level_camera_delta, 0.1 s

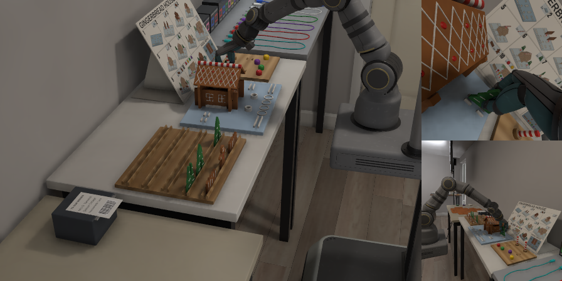R 32 833 1874, 0 100 0, -97 -1 23, 2, tips 13 30 105, 18 44 106, 3 46 105. Base. Camera 1734, -1 51 86, 100 2 0

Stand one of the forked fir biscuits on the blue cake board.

R499500499499502500498t502510497i500497499m500498499
